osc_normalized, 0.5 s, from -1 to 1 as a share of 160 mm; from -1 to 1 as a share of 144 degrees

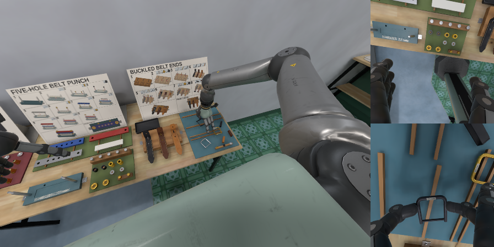R 539 -323 41, -1 -1 -100, -98 -20 1, 42, tips 0 -32 129, 23 87 141, 0 28 131, -23 82 143. L 400 338 347, 0 0 -100, 0 -100 0, 126, tips 0 76 145, 23 -74 147, 0 -74 147, -23 -74 147. Base. Head -22 54. Camera 123 -27 707, 54 -22 -81, -37 -93 0

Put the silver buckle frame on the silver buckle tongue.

[-0.217, 0.292, 0.003, 0.003, 0.003, 0.270, 0.57, 0.000, 0.000, 0.000, 0.000, 0.000, 0.000, 0.000, 0.000, 0.000, 0.000, 0.000, 0.000, 0.000, 0.002, 0.000, 0.000, 0.000, 0.000, -1.00, 0.000, 0.000, 0.000, 0.000, 0.000, 0.000, 0.000, 0.000, 0.000, 0.000, 0.000, 0.000, 0.000, 0.000, 0.000, 0.000, 0.000]
